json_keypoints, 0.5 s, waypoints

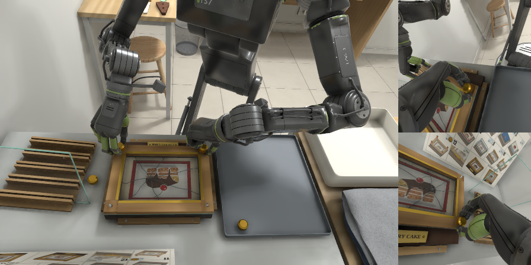R 468 -123 860, -1 1 -100, 100 8 0, 21, tips 15 28 124, 23 65 125, 6 64 125, -10 40 66, -21 39 59. L 370 85 859, 0 -1 -100, 32 95 -1, 22, tips 15 -28 124, 24 -65 126, 7 -65 126, -10 -40 66, -21 -39 59. Base. Camera 828 210 1452, -64 -20 -75, -39 92 9
{"right": {"points": [468.9, -124.1, 980.3, 447.6, -124.9, 860.4, 488.9, -121.6, 860.2], "thumb": [15.1, 27.9, 124.3], "index": [23.4, 64.6, 125.2], "middle": [6.4, 64.1, 125.4], "ring": [-9.5, 39.9, 65.7], "little": [-21.1, 38.8, 59.4]}, "left": {"points": [369.6, 86.0, 979.5, 376.2, 104.9, 859.3, 363.0, 65.4, 859.6], "thumb": [15.0, -28.5, 124.2], "index": [23.9, -65.4, 126.0], "middle": [6.5, -64.8, 125.5], "ring": [-9.7, -40.0, 65.8], "little": [-21.0, -38.9, 59.2]}, "base": [0.0, 0.0, 0.000]}

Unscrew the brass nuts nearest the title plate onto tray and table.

{"right": {"points": [469.1, -123.9, 977.9, 460.7, -133.3, 858.0, 474.5, -114.7, 857.8], "thumb": [16.2, 38.5, 121.8], "index": [22.7, 59.6, 123.8], "middle": [6.5, 59.3, 123.5], "ring": [-9.5, 39.9, 62.7], "little": [-20.6, 38.8, 56.3]}, "left": {"points": [367.6, 85.5, 977.7, 361.5, 94.8, 857.6, 373.0, 75.0, 857.7], "thumb": [16.2, -37.7, 121.9], "index": [22.8, -59.1, 123.6], "middle": [6.1, -58.3, 123.1], "ring": [-9.7, -40.2, 63.5], "little": [-20.8, -39.3, 57.1]}, "base": [0.1, 0.0, 0.000]}
